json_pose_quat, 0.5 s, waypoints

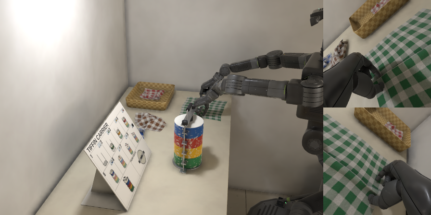R 674 -249 15, -2 5 -100, 95 33 0, 24, tips 15 20 124, 15 74 125, 7 44 74, -10 40 66, -21 39 59. L 616 -31 14, 2 -5 -100, -98 -19 -1, 6, tips 15 -31 124, 15 -62 125, 6 -43 72, -9 -41 64, -21 -40 58. Base. Camera -109 1662 954, 45 -77 -44, -86 -51 0
{"right": {"position": [0.674, -0.249, 0.015], "rotation": [0.024, -0.580, -0.814, -0.016], "gripper": 0.024, "thumb": [0.015, 0.020, 0.124], "index": [0.015, 0.074, 0.125], "middle": [0.007, 0.044, 0.074], "ring": [-0.010, 0.040, 0.066], "little": [-0.021, 0.039, 0.059]}, "left": {"position": [0.616, -0.031, 0.014], "rotation": [0.014, 0.772, -0.635, 0.023], "gripper": 0.006, "thumb": [0.015, -0.031, 0.124], "index": [0.015, -0.062, 0.125], "middle": [0.006, -0.043, 0.072], "ring": [-0.009, -0.041, 0.064], "little": [-0.021, -0.040, 0.058]}, "base": [0.000, 0.000, 0.000]}

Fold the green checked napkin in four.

{"right": {"position": [0.674, -0.249, 0.011], "rotation": [0.025, -0.580, -0.814, -0.014], "gripper": 0.007, "thumb": [0.016, 0.030, 0.123], "index": [0.016, 0.063, 0.124], "middle": [0.007, 0.044, 0.069], "ring": [-0.010, 0.040, 0.061], "little": [-0.020, 0.039, 0.054]}, "left": {"position": [0.616, -0.030, 0.012], "rotation": [0.014, 0.771, -0.636, 0.022], "gripper": 0.008, "thumb": [0.015, -0.030, 0.124], "index": [0.015, -0.063, 0.125]}}
